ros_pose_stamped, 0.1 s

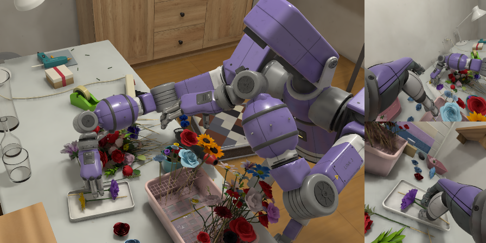R 588 -366 731, 3 15 -99, 58 80 14, 15, tips 15 32 124, 23 61 125, 6 62 125, -10 41 64. L 425 -161 1051, 0 -30 -95, -73 66 -20, 96, tips 15 12 123, 21 -106 124, 4 -106 125, -13 -107 122. Base. Camera 1058 392 1737, -58 -52 -63, -70 71 6
right_pose: {position: {x: 0.5882, y: -0.3655, z: 0.7307}, orientation: {x: -0.305, y: -0.949, z: -0.076, w: 0.011}}
right_gripper: {position: 0.0146}
right_thumb: {thumb_x: 0.0153, thumb_y: 0.0322, thumb_z: 0.1239}
right_index: {index_x: 0.0234, index_y: 0.0615, index_z: 0.1249}
right_middle: {middle_x: 0.0060, middle_y: 0.0622, middle_z: 0.1250}
right_ring: {ring_x: -0.0099, ring_y: 0.0406, ring_z: 0.0639}
left_pose: {position: {x: 0.4247, y: -0.1611, z: 1.0513}, orientation: {x: 0.391, y: -0.908, z: 0.139, w: 0.061}}
left_gripper: {position: 0.0960}
left_thumb: {thumb_x: 0.0150, thumb_y: 0.0120, thumb_z: 0.1231}
left_index: {index_x: 0.0211, index_y: -0.1057, index_z: 0.1242}
left_middle: {middle_x: 0.0040, middle_y: -0.1062, middle_z: 0.1253}
left_ring: {ring_x: -0.0125, ring_y: -0.1069, ring_z: 0.1215}
base: {forward: 0.0000, left: 0.0000, turn_left: 0.000}

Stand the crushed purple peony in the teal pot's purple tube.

right_pose: {position: {x: 0.5882, y: -0.3657, z: 0.7308}, orientation: {x: -0.306, y: -0.949, z: -0.075, w: 0.011}}
right_gripper: {position: 0.0079}
right_thumb: {thumb_x: 0.0153, thumb_y: 0.0352, thumb_z: 0.1239}
right_index: {index_x: 0.0234, index_y: 0.0575, index_z: 0.1249}
right_middle: {middle_x: 0.0060, middle_y: 0.0585, middle_z: 0.1250}
right_ring: {ring_x: -0.0099, ring_y: 0.0406, ring_z: 0.0657}
base: {forward: -0.0001, left: 0.0000, turn_left: 0.000}
